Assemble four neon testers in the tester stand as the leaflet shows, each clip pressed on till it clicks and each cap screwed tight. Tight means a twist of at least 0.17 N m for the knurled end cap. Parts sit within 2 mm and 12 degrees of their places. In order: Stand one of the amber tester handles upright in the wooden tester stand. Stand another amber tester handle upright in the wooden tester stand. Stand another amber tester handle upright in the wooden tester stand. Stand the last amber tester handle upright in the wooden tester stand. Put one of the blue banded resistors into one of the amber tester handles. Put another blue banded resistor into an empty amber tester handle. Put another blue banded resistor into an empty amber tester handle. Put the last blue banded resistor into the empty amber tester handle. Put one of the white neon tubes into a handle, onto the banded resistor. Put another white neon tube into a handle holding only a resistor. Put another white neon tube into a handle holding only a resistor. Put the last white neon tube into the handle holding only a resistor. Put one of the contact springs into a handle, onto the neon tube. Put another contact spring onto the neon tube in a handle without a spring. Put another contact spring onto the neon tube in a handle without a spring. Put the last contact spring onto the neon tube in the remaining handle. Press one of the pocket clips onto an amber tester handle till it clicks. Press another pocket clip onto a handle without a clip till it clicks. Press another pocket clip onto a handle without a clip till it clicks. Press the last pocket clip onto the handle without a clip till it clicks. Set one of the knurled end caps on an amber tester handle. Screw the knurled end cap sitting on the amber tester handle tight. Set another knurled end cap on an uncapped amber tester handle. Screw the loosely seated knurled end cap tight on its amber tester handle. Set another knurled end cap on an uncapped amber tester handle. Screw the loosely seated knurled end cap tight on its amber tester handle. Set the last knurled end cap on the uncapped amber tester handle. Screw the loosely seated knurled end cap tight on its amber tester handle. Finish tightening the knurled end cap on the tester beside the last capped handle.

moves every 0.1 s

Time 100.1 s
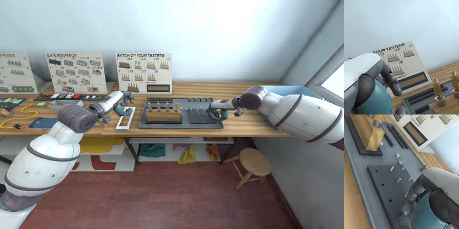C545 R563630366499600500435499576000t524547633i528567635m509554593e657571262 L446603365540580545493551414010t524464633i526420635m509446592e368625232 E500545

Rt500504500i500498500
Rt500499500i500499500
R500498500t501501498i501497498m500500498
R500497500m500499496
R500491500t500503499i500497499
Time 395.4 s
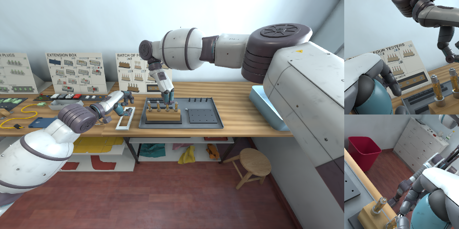C545 R493598368501600499542499409000t524544633i527571635m509554591e564526329 L447603365540580545493551414010t524464633i526420635m509446593e356612233 E500545

R500500501500503500500m500500496
R500500500500507500500m500500496
R500501500500514500500m500500496
R500501501500521500500m500500496e512502498
R500501501500531501500
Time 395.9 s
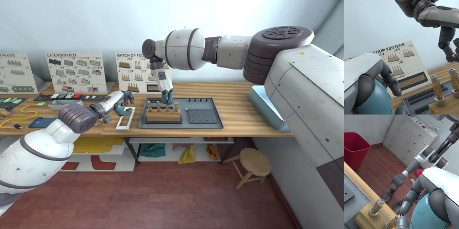C545 R492598368502600499529499404000t524544633i527571636m509554585e567527329 L447603365540580545493551414010t524464633i526420635m509446593e356612233 E500545

R500501501500540501500m500500496e529502496
R501501501500548501500
R501501502500554501500m500501497e549501490
R501501502500558501500e559498484
R501501501500560502500e561493481
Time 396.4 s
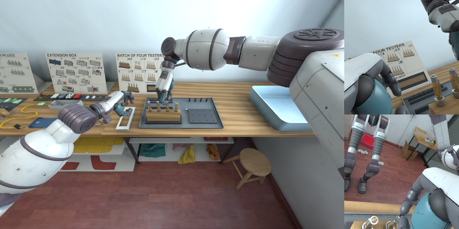C545 R492598369502600499445501417000t524544634i527571636m509555580e586527325 L447603365540580545493551414010t524464633i526420635m509446593e356612233 E500545

R501501501500559502500e561487476
R502501501501558502500m500501499e555479475
R501501500501554502500e545471474
R501501499501547503500e530465478
R500501499501541503500
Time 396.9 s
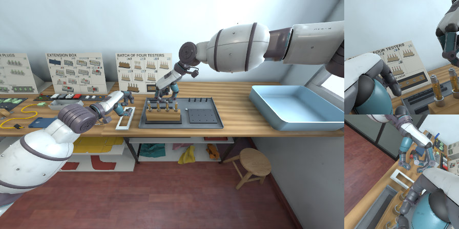C545 R492598370502600499400502490000t524544634i527571636m509556579e608514314 L447603365540580545493551414010t524464633i526420635m509446593e355612233 E500545

R500501499501535502500e500450485
R500501499501527501500
R500501499501520501500
R499501499501517500500
R499502499501516500500e469452492
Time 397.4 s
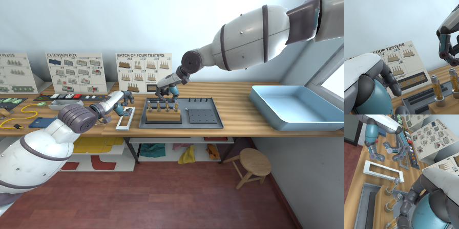C545 R493598370500600499410500543000t523544634i527571636m509556579e604492309 L447603365540580545493551414010t524464633i526420635m509446593e356612233 E500545

R499502499500516500500
R499502499500516500500
R500502499500516499500e449451488
R500502499501514499500e463467491
R500502499500513499500e481484495
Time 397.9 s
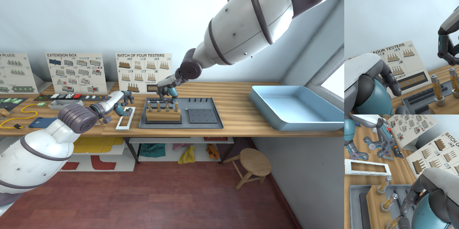C545 R494598370500600499425500566000t522544634i527571636m509556579e586470304 L447603365540580545493551414010t524464633i526420635m509446593e356612233 E500545

R500502499500512500500
R500503500500512500500
R500503500501511499500e516515505
R500503500501512499500e522521507
R500503500500512500500e520521507
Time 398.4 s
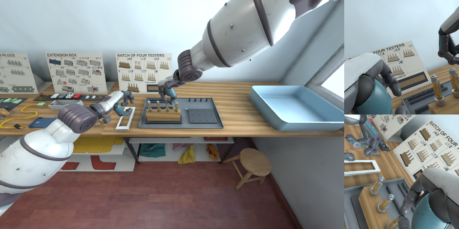C545 R494598370500600500440500580000t522544634i527571636m509556579e588472305 L447603365540580545493551414010t524464633i526420635m509446593e356612233 E500545

R500503500500514500500e519523508
R500503500500523500500e520532512
R501504499500531499500t507528482e518542517
R501504500501533499500e511544519
R501504500501529499500e503537517
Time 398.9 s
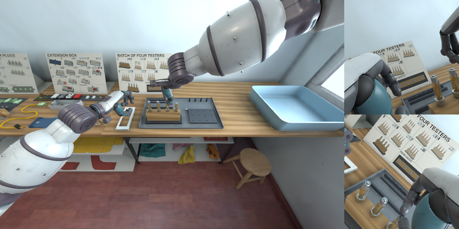C545 R494598370499600499472500596000t522544634i527571636m509556579e597489311 L447603365540580545493551414010t524464633i526420635m509446593e356612233 E500545

R500505499500524499500e497527514
R500505499500521499500e490515511
R500505499500519499500
R500505499500518499500
R500505499500514499500
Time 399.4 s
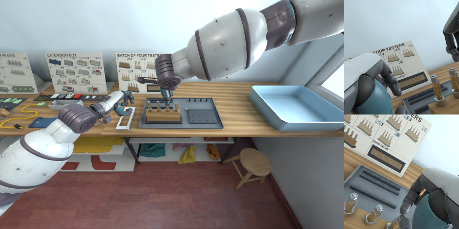C545 R494598369499600500513500599000t520544633i527571636m509556579e593496315 L447603365540580545493551414010t524464633i526420635m509446593e356612233 E500545

R500505499500509499500
R500505500500507499500
R500506500500507499500t511528482
R500506500500507499500
R500506499499506499500e491499503
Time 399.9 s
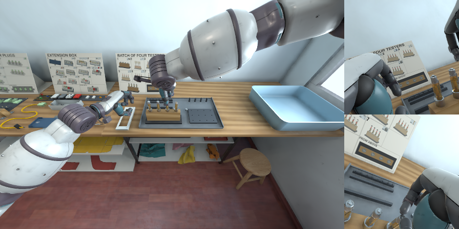C545 R494598369500600501527499596000t519544633i527571636m509556579e589496317 L447603365540580545493551414010t524464633i526420635m509446593e356612233 E500545

R501506499499506499500e491500503
R501506499500507499500e491500503
R500500501500499500500e501501500
Re504500499
R500501501t512528481
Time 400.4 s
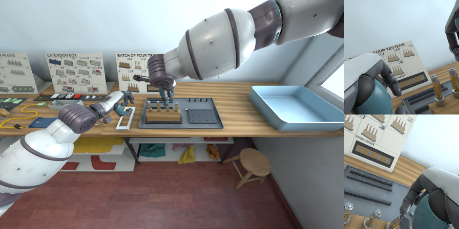C545 R494599369500600500529500596000t520544634i527571636m509556579e588496317 L447603365540580545493551414010t524464633i526420635m509446593e356612233 E500545

hold
hold
R500500500t508520489i503482489
Rt502505498i501495498
Rt500499500i499500500
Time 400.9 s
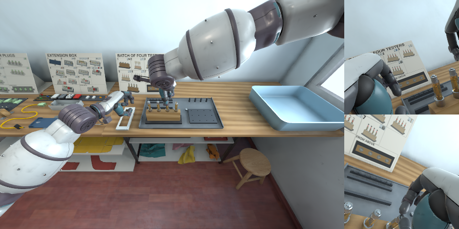C545 R494599369500600500529500596000t520544634i529571636m509556579e588496317 L447603365540580545493551414010t524464633i526420635m509446593e356612233 E500545

R499499500i499501500
Rt500499500i500502500
Rt500498500i500502500
Rt502496500i499504500m500499506
R500499500t503494500i499507500m500500507
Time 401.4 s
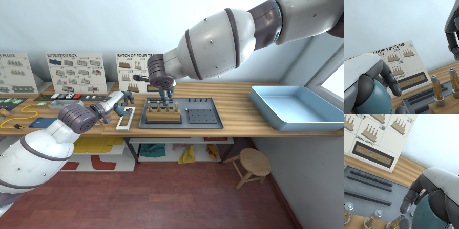C545 R494598369500600501529499596003t520542634i527574636m509556580e588495317 L447603365540580545493551414010t524464633i526420635m509446593e356612233 E500545

Rt503493499i499507499m500500507
R500497500m500500507
R501491501t501498500m500499506
R503485502m500499505
R511485507500502500500e510491493
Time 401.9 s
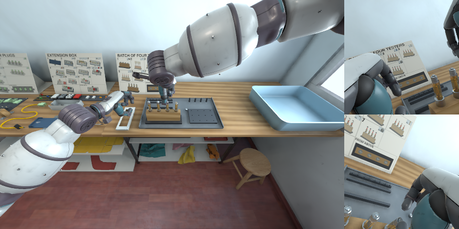C545 R494595370500600500529500596012t524535633i526581635m509555592e589494316 L447603365540580545493551414010t524464633i526420635m509446593e356612233 E500545

R521489512500504500500e513495493
R532494520500506500500e517500493
R540499525499508500500e521501492
R543506527499509500500
R541514526500509499500
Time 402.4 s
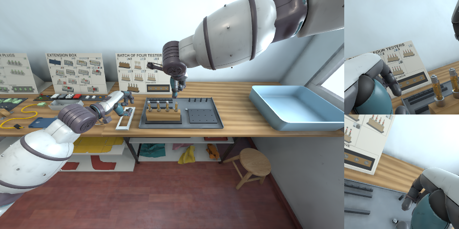C545 R510592379500600500540500592012t524535633i526581635m509554593e598493312 L447603365540580545493551414010t524464633i526420635m509446593e356612233 E500545

R534530522500507499500
R527542518501506500500e506522506
R520549513501505500500
R517548511501504500500
R511544506e500526508
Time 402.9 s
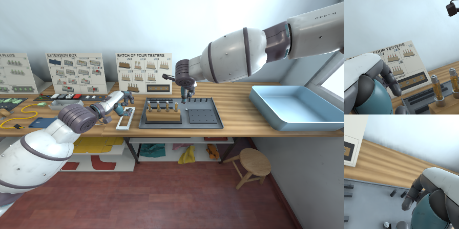C545 R523612388500600500549500587012t524535633i526581635m509554593e602506315 L447603365540580545493551414010t524464633i526420635m509446593e356612233 E500545

R506536503e500526507
R501525501e503525505
R500516500e505523503
R501506500e503511501
R501503499e503507500
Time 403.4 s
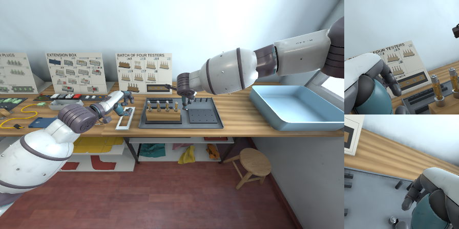C545 R525623389500600500549500587012t524535633i526581635m509554593e603516317 L447603365540580545493551414010t524464633i526420635m509446593e356612233 E500545

Re500500500
hold
hold
R500507503
R500514506
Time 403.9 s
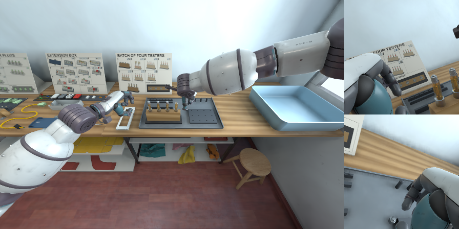C545 R525624389500600500549500587012t524535633i526581635m509554593e603517318 L447603365540580545493551414010t524464633i526420635m509446593e356612233 E500545

R500518506
R499517504
R499515502
R500511501
R500506500
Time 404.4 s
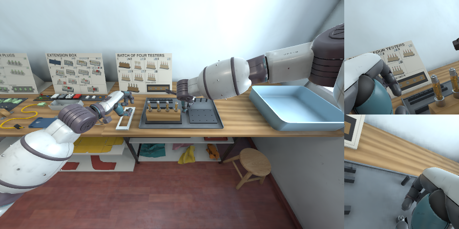C545 R525632391500600500549500587012t524535633i526581635m509554593e601523319 L447603365540580545493551414010t524464633i526420635m509446593e356612233 E500545

hold
hold
Rt501502500i500499500
Rt500505500i500495500
hold
Rt500503500i500495500
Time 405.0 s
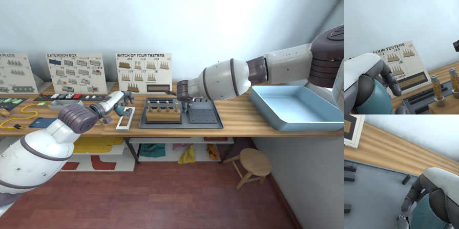C545 R525633391500600500549500587005t524540633i526576635m509554593e601523319 L447603365540580545493551414010t524464633i526420635m509446593e356612233 E500545

Rt500502500i500495500
Ri500495500
Rt500503500i500495500
Rt500504500i500495500
Rt500504500i500495500
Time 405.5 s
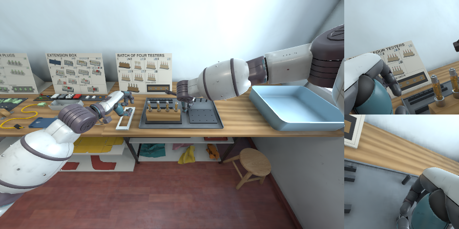C545 R525633391500600500549500587000t524542634i527570636m509554593e601523319 L447603365540580545493551414010t524464633i526420635m509446593e356612233 E500545

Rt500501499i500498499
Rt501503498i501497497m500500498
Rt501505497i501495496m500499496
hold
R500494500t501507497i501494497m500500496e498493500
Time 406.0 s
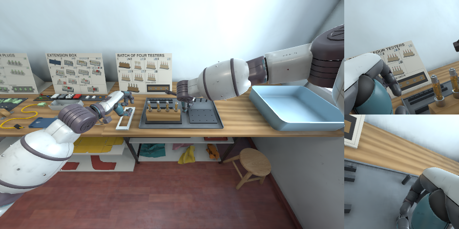C545 R525633391500600500549500587000t524542634i527570636m509554589e601523319 L447603365540580545493551414010t524464633i526420635m509446593e356612233 E500545

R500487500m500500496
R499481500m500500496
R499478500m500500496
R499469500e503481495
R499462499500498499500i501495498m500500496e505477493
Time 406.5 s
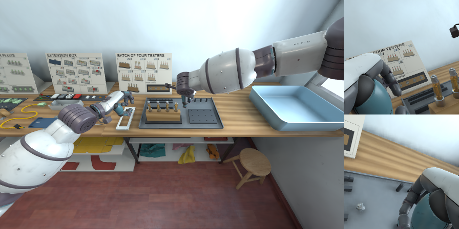C545 R524621391500600501549499587000t525548631i528565633m509554583e602517318 L447603365540580545493551414010t524464633i526420635m509446593e356612233 E500545

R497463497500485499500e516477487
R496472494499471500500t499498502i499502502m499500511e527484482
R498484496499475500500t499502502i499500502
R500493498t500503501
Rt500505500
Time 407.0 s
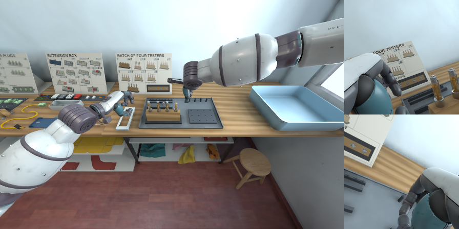C545 R523611390501600500522500598000t524548633i528566636m508554593e610509312 L446603366540580545493551414010t524464633i526420635m509446593e355612233 E500545

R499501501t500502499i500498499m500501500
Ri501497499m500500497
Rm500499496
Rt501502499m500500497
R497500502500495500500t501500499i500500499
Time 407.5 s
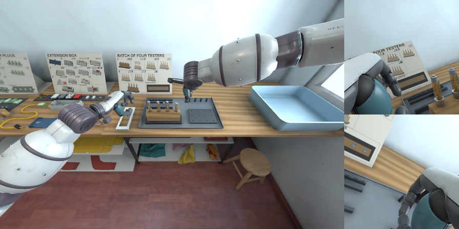C545 R523611390501600500522500598000t524549633i528565636m508554589e610510312 L447603365540580545493551414010t524464633i526420635m509446593e356612233 E500545

R492500504500489499500t501495500i499507500m500500501
R486501507501479498500t500490500i498513500m500500504e502500499
R480501509501469498500t500490500i498512500m500500503e500500500
R476501512502462498500m500501502
R474500514502457498500e495497502
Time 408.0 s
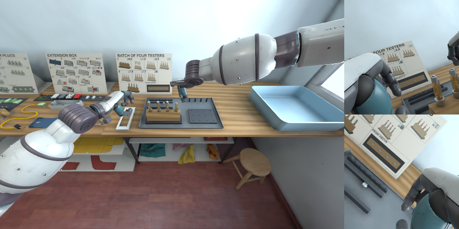C545 R514612394504600502474499597008t524538633i526579635m508554592e610510312 L447603366540580545493551414010t524464633i526420635m509446593e356612233 E500545

R476502513501460498500e487490504
R479499511501467499500e485490505
R483500509501473499500e489498505
R485499509501475500500
R485501509501475500500e502527506
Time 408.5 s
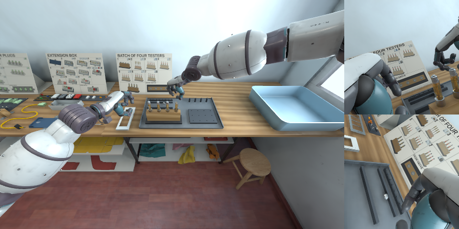C545 R505612399505600507428499569009t524537633i526579635m508554593e604508315 L447603366540580545493551414010t524464633i526420635m509446593e356612233 E500545

R485503509501474500500e506546508
R486505509501474499500e506559508
R484506510501474499500e498560509
R479511515504471499500
R472518518506468499500
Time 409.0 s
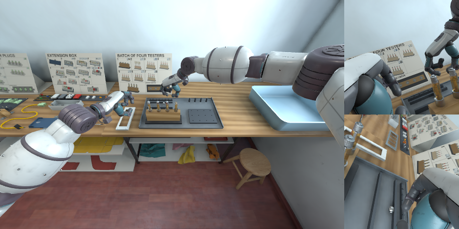C545 R495615405503599513404499527009t524537633i526579635m508555593e603534320 L447603366539580545493551414010t524464633i526420635m509446593e356612233 E500545

R471523518506471499500
R476525515504477499500
R486523510503486499500
R494518504
R500510501
